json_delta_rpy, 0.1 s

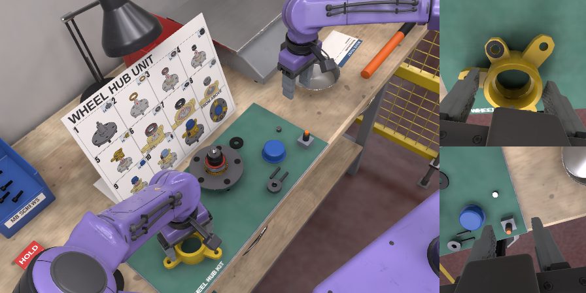R 552 -206 159, 0 0 -100, 13 -99 0, 49. L 419 205 50, 0 0 -100, 0 -100 0, 84. Base. Camera 40 319 888, 52 -30 -80, -57 -82 -7

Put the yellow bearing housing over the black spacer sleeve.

{"left": {"grip": 0.47}}
